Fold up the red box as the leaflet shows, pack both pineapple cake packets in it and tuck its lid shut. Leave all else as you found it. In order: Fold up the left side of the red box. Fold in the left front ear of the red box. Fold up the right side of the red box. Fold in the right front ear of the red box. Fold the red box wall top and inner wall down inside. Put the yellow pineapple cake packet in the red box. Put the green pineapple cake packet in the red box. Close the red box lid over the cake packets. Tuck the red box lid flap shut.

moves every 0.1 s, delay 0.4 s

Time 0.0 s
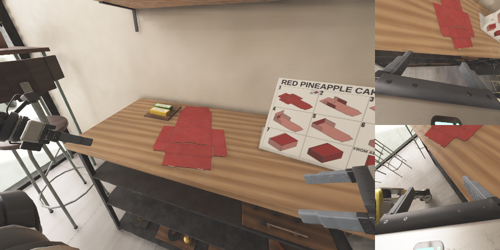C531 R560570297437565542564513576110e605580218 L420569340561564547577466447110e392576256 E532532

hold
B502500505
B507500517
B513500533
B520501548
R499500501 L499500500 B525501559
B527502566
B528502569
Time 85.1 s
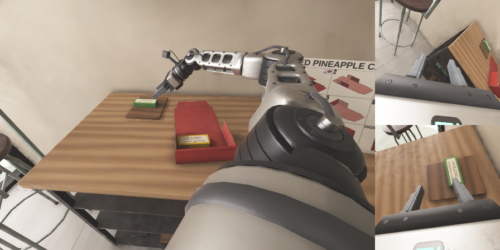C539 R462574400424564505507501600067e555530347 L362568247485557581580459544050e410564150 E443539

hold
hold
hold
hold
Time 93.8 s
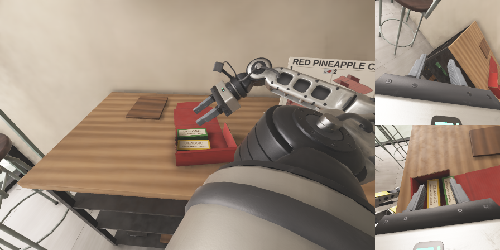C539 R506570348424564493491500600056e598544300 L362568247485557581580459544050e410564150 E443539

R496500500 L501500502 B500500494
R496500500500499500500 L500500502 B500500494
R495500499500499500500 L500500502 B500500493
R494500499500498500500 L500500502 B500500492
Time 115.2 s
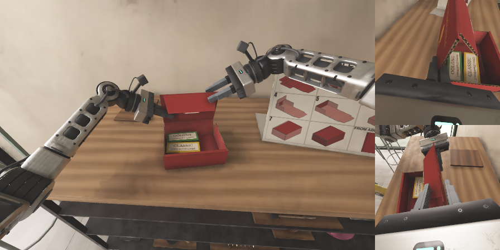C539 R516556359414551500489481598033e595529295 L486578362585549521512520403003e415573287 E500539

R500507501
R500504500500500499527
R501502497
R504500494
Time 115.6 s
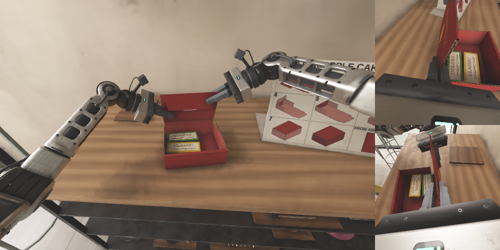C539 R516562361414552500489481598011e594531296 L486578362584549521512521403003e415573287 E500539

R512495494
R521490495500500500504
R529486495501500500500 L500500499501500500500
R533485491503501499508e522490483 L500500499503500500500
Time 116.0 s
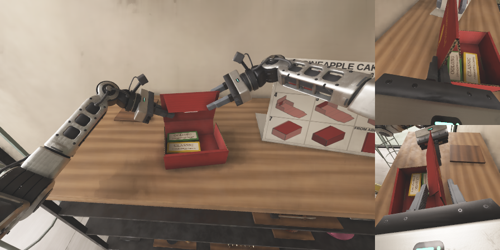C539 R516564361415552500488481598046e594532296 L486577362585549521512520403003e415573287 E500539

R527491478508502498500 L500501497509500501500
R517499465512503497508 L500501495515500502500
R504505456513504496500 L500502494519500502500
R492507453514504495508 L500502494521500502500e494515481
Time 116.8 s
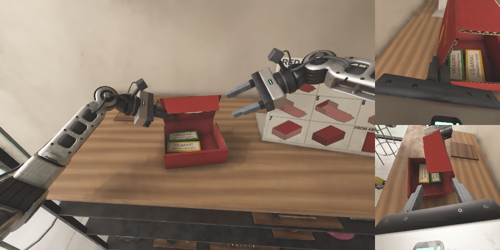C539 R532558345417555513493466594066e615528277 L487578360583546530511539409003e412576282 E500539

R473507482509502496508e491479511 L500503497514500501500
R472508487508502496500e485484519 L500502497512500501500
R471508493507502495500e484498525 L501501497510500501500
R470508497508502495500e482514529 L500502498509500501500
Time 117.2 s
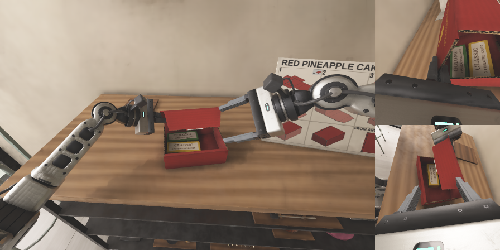C539 R522563328423557529494448585082e621526267 L487579358582538543509565425003e410582274 E500539

R472506501508503496500e479521529 L500501499507500500500
R475505506507503497500e480518526 L500500499504501500500
R482503506505502498500
R492501503503501499500 L501500500
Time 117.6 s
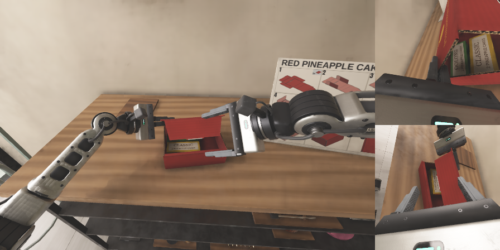C539 R510566322428558538492438578090e615520275 L487580356581531549508578438003e409585269 E500539

R499500501
hold
hold
hold
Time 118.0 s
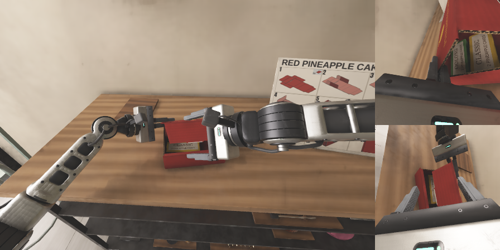C539 R499568323432557546492431572090e607527285 L487580356581529551507582443003e409586268 E500539

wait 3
R500503500 L501500499502499500500
R500508501500500500510 L501500499505499500500
R500513502 L500501498507500500500
R500516504 L500502498508500501500
R499517505 L500502498509500501500
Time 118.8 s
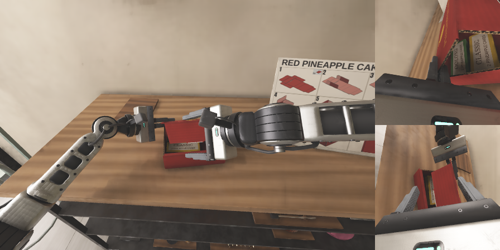C539 R499568323432557547492430571090e607527286 L487580356581529551507582443003e409586268 E500539

R499517507 L500502498509500501500
R499514509 L500501498508500500500
R499510510 L500500497506500500500
R499505507 L501500495505500500500
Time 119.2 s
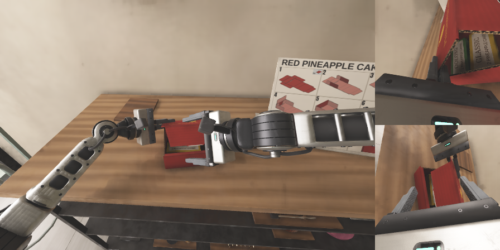C539 R499573324432557547492431571100e606531286 L487581355581525554506587450003e409588266 E500539

R500502504 L501500493505500500500
L502499490504501500500
L502499489503501500500
R500501500 L502499490
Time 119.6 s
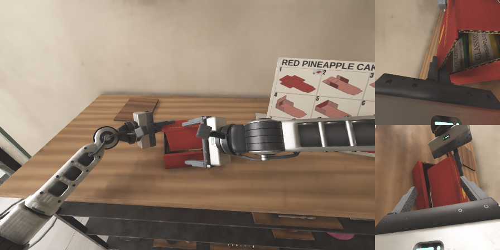C539 R498579328432557547492430571100e605535288 L487581354580520556505592460003e408589263 E500539

R500502499500500500491 L501499491501501500500
R501503498 L501500494501501500500
R501503498501500500482 L501500497
R500502497
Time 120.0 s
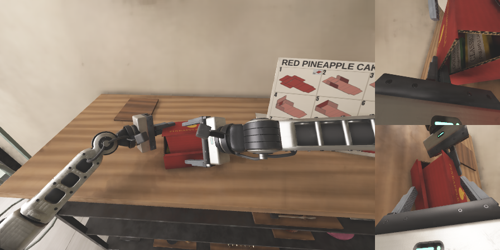C539 R498580329432557547492431572100e605535288 L488581352580518557504593464002e408590260 E500539

R500502498e500500500
Re498498501
hold
hold
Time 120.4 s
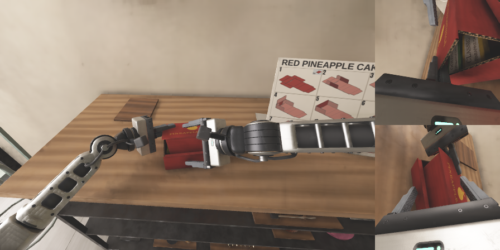C539 R498581328432557547492431572100e605536287 L488581349580517557504594466002e407590258 E500539

R500500500
R500501500 L500499499500500499514
L500498500500500499505
R501502500 L499500499500501500497
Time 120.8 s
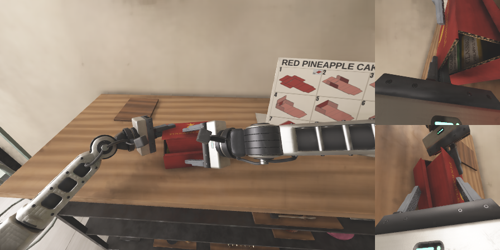C539 R498581327432557547492431571082e605536288 L488581349580517557504594466002e407590258 E500539

L494497497
L488496493
R500501500 L482496487
L477495484499500501500
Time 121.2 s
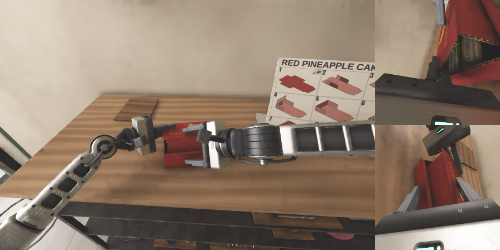C539 R498581327432556547492430571082e605536288 L488581349581517557505594466005e407591258 E500539

R500501499 L474495483497500502500e479489482
R500502499499501500493 L474494484494500504505e478485486
R500503498 L473492487490500506500
R500502497500500500490 L473491489486500508505
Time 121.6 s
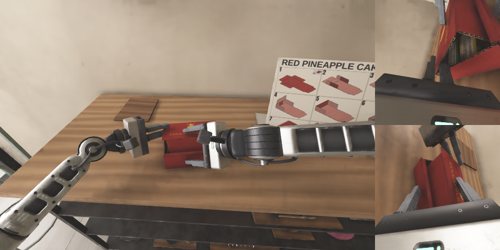C539 R499582327432556547492430571082e605536287 L483579345581516557505594467011e402589255 E500539

R500502497500499500493 L473489492485500509500
R500503497500500500495 L473488494485499509505
R500503497 L475487495486499509500
R500503497500500500486 L477487496487499509504
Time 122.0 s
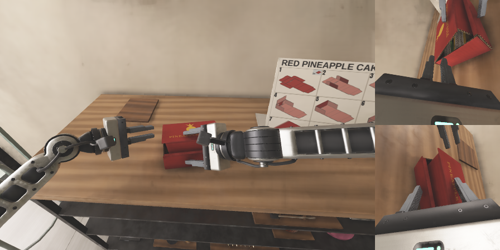C539 R499583326432557547492431572067e605537287 L471576338579529554498590456021e392582249 E500539

R501502498 L482490497490499506500
L489495498494499504500
R500501499 L496498500
hold
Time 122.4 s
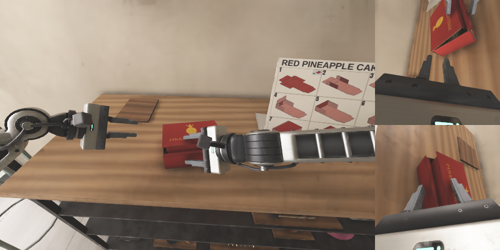C539 R499584325432557547492431572055e605538287 L459571335573550547487577437030e384570252 E500539

L500500500
hold
hold
hold
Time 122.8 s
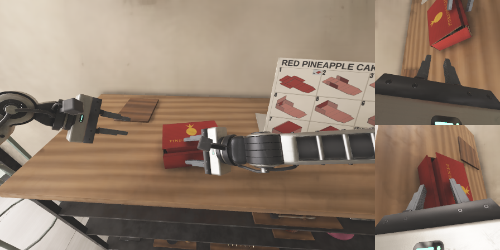C539 R499585325432556547492431571055e606539287 L455569334570557543484571431030e381565254 E500539

hold
hold
L500501501
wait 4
R500501499500500500494
R500502497
R500503497500500500490
R501504497500500500492
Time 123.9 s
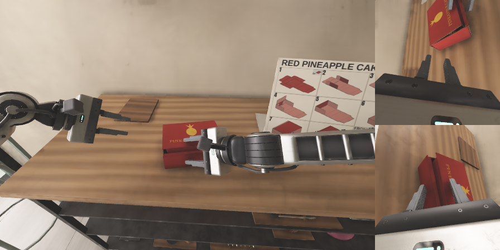C539 R499584325432556547492431572055e606539287 L455569335570557543484571431030e382565254 E500539

R501504497500500500497
R500503498
R500503499
R500504499
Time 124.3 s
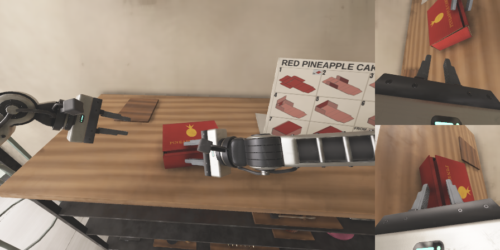C539 R499585324432556547492430571039e606540286 L455569335570557543484571431030e382565254 E500539

R500505499
R500505499
hold
hold
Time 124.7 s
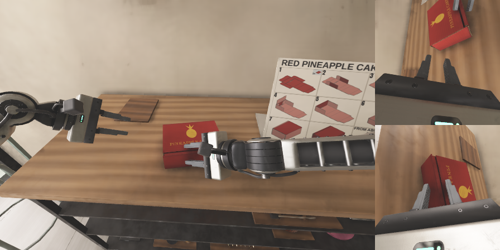C539 R499586323432556548492430571037e606541286 L455569335570557543484571431030e382565254 E500539

hold
hold
R500503499
R500501499
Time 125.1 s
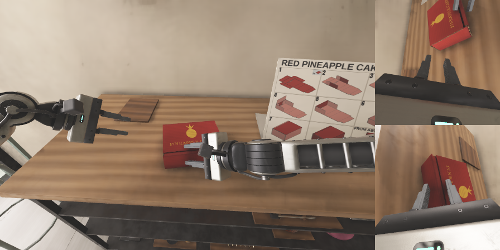C539 R499586323432555548492429570038e606542286 L455569335570557543484571431030e382565254 E500539

R500498498
R500495498
R500493499
R500494499
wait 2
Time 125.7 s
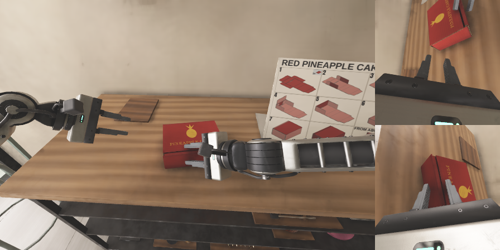C539 R499586323432556548492430571036e606541286 L455569335570557543484571431030e382565254 E500539

R500500501
hold
R501499500500500500509 L500500500500500500510
R508495497499501500500
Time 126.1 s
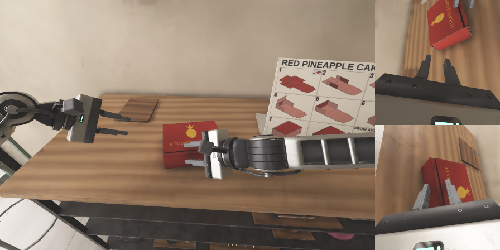C539 R499584322432556547492430571036e607540286 L455569335570557543484571431030e382565254 E500539

R517489494498501501510 L500500500500500500511
R528483492496502502500e524480475
R537480492495503503509e530477464 L500500500500500500510
R542479494495503503500e530478456 Le499499499
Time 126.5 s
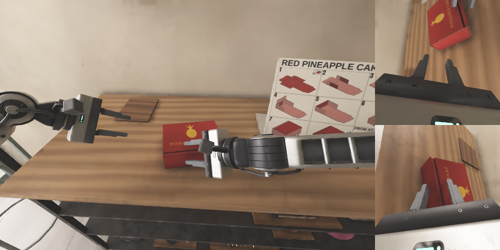C539 R500583322432556547492431572045e607540286 L455569335570557543484571431040e382565254 E500539

R543479496495503503508 L500500500500500500510
R543479498495503503500
R542480500495503503500
R535484501496502503500
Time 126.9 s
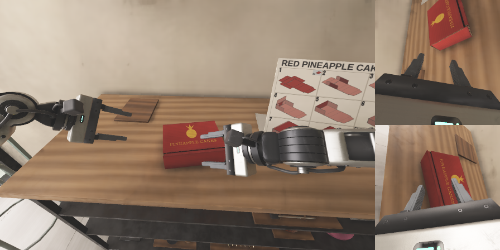C539 R513576319432557546497435576062e616533275 L455569335570557543484571431060e382565254 E500539

R525489500497501502500
R512495500
R504499501
hold
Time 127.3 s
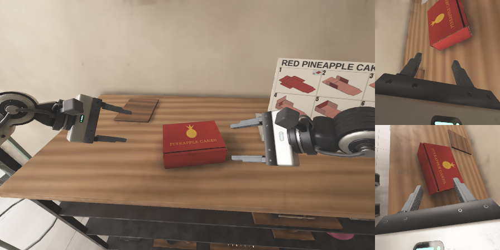C539 R531567318432557546504440580070e627528254 L455569335570557543484571431070e381565254 E500539

hold
hold
hold
hold
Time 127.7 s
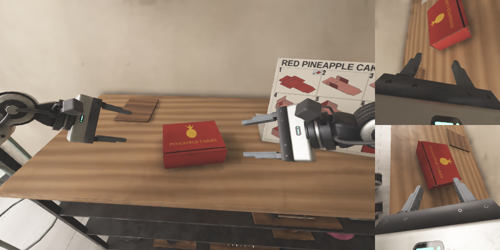C539 R536565319431557545505442581070e628529247 L455569335570557543484571431070e381565254 E500539

hold
hold
hold
hold
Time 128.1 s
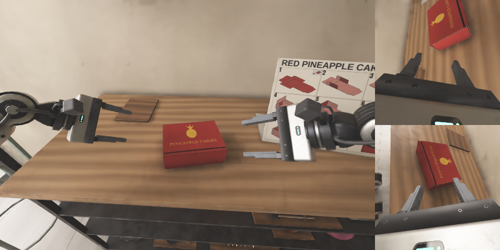C539 R536565319431557545505442581070e628529247 L455569335570557543484571431070e381565254 E500539

hold
hold
hold
hold
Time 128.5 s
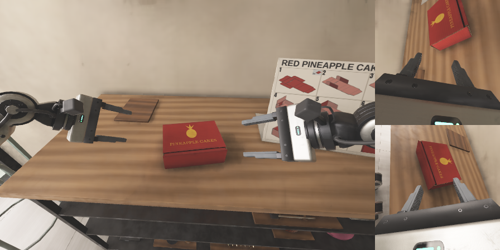C539 R536565319431557545505442581070e628529247 L455569335570557543484571431070e381565254 E500539

done
